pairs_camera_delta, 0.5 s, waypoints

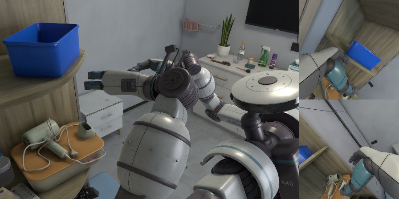R -36 -106 1156, -69 58 -43, -71 -43 56, 97, tips 21 0 153, 30 117 155, 6 117 155. L -119 -66 755, -38 -14 92, 93 -8 37, 86, tips 21 -5 153, 30 -112 155, 6 -112 154. Camera 781, 3 -87 -49

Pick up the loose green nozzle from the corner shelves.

R: position x=-90 y=+70 z=-17 rotation rx=+6.5 ry=+7.3 rz=-7.4 grip=+2 thumb thumb_x=+0 thumb_y=-1 thumb_z=+0 index index_x=+0 index_y=+1 index_z=+0 middle middle_x=+0 middle_y=+0 middle_z=+0 | L: position x=+1 y=+0 z=-1 rotation rx=+0.1 ry=+0.0 rz=+0.0 grip=+1 thumb thumb_x=+0 thumb_y=+1 thumb_z=+0 index index_x=+0 index_y=-1 index_z=+0 middle middle_x=+0 middle_y=+0 middle_z=+0
